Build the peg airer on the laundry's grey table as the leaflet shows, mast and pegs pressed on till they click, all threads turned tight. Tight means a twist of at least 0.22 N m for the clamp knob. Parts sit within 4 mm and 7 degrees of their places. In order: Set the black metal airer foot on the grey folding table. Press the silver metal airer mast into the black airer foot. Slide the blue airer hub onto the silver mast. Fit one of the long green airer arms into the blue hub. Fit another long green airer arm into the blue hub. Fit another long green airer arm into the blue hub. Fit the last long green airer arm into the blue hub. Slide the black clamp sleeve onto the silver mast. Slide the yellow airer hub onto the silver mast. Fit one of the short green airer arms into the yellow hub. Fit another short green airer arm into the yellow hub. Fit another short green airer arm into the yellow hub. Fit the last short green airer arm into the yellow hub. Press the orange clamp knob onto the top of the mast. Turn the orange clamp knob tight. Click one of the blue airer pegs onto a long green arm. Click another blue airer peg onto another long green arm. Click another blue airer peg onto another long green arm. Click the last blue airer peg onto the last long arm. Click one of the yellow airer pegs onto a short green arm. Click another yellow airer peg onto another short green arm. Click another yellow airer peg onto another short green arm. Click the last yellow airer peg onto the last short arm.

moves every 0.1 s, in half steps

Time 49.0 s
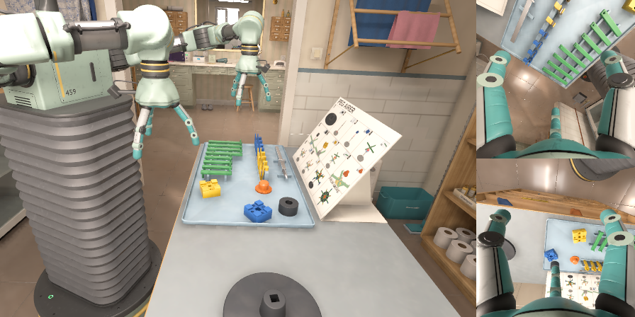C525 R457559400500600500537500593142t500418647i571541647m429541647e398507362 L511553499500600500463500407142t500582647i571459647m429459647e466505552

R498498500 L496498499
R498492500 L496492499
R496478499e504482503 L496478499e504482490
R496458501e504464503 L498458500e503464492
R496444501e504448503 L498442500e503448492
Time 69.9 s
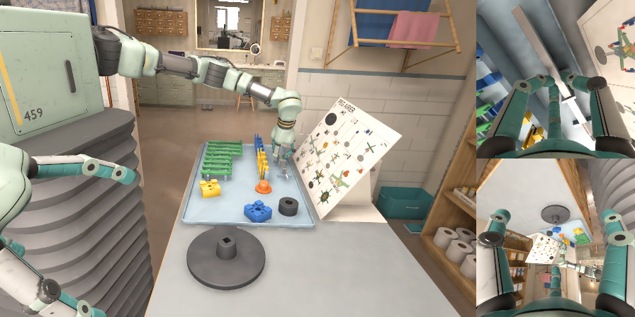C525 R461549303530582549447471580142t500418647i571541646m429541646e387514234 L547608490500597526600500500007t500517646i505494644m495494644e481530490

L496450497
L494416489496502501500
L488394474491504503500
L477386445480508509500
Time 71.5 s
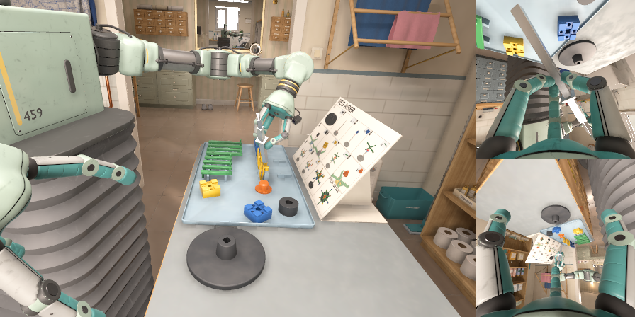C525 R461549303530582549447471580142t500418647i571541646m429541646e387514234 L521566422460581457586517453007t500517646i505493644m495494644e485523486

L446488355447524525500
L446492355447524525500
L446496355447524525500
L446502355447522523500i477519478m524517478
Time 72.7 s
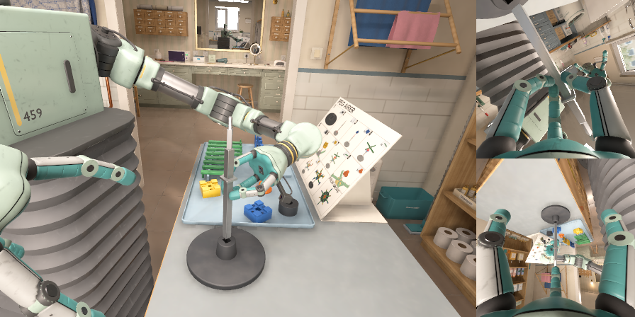C525 R461549303530582549447471580142t500418647i571541646m429541646e387514234 L500571367425525439563499422007t500517646i505494644m495493644e493552452

hold
hold
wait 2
L497496506
hold
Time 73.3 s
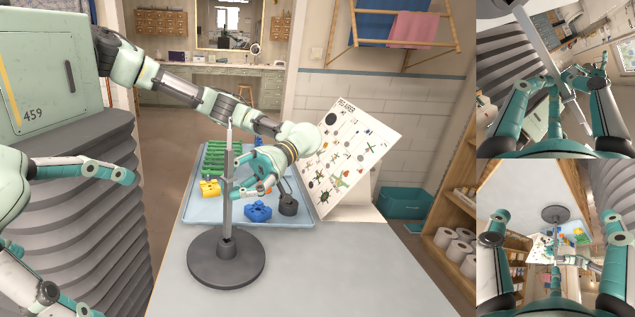C525 R461549303530582549447471580142t500418647i571541646m429541646e387514234 L500571367425525439563499422007t500517646i505494644m495493644e493552452

hold
hold
hold
L499508504500502500500
L499520506
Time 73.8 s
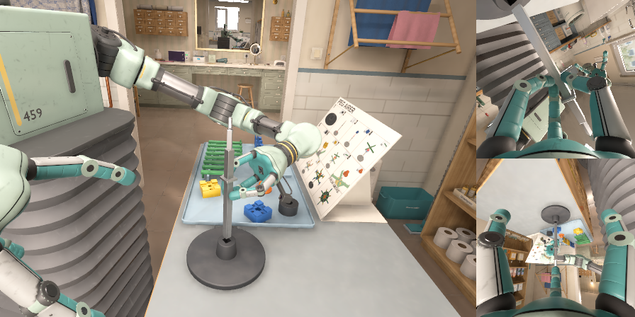C525 R461549303530582549447471580142t500418647i571541646m429541646e387514234 L500572368425525439563499422007t500517646i505494644m495493644e493552453

L499528504500502500500
L497526504500502500500
L498518502
hold
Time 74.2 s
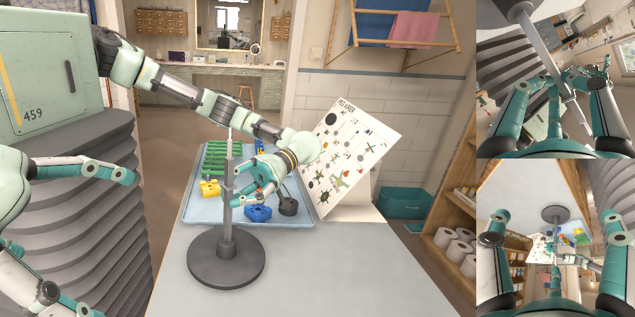C525 R461549303530582549447471580142t500418647i571541646m429541646e387514234 L500577368424525440562499422007t500517646i505494644m495493644e492553451

hold
hold
L497504504
L498512502
L498524502
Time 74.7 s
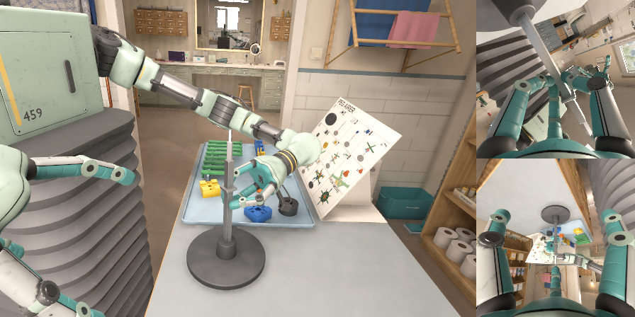C525 R461549303530582549447471580142t500418647i571541646m429541646e387514234 L500578368424525440562499422007t500517646i505494644m495493644e492554451

L498530502
L497532504
L497530504
L497524504
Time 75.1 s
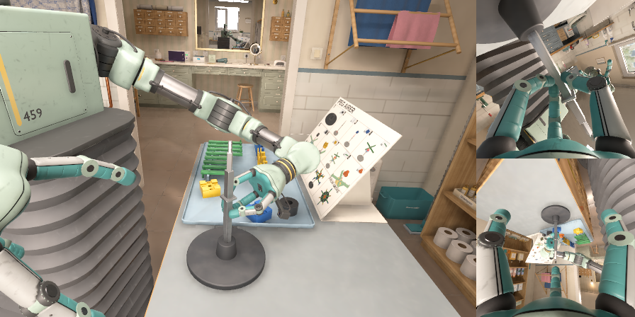C525 R461549303530582549447471580142t500418647i571541646m429541646e387514234 L500583368424525440562499422007t500517646i505494644m495493644e492556449

L498522502
hold
hold
L498504502
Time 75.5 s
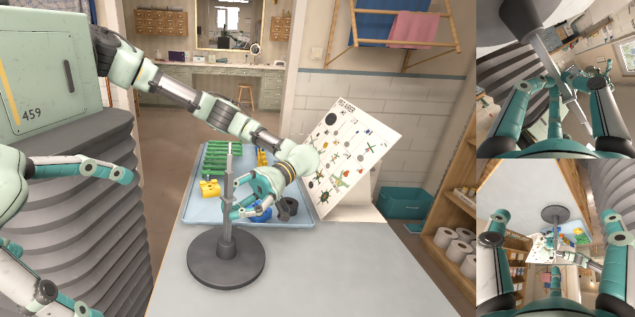C525 R461549303530581549447471580142t500418647i571541646m429541646e387514234 L500584368424524440562498421007t500517646i504493644m494494644e492556448

L497492504
L497488504
hold
hold
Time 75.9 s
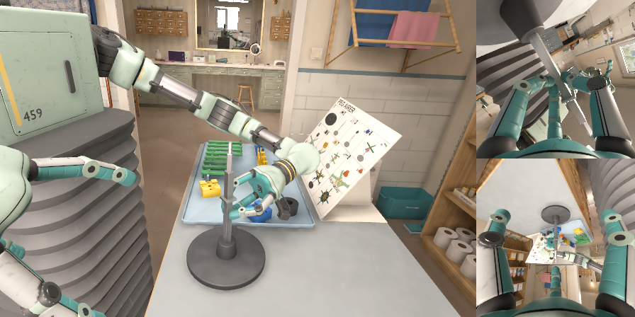C525 R462549303530582549447471580142t500418647i571541646m429541646e387514234 L500584368424526440562499421007t500517646i505493644m495493644e492556449

hold
Lt500486494i486510490m513509491
Lt500499500i499500500m500500501
Lt500501500i501499500m499499500
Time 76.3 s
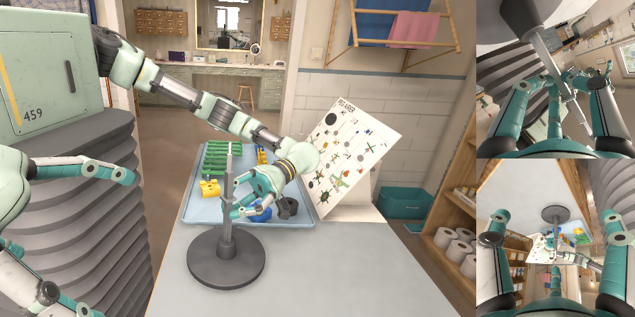C525 R461549303530582549447471580142t500418647i571541646m429541646e387514234 L500584368424526440562499422008t500518647i507493645m495493644e492555449

Lt500502500i501499500m497499500
L496496501500500500500t500503499i502499499m497499499
Lt500507500i509496500m490496501
Lt500507500i512495501m488496502
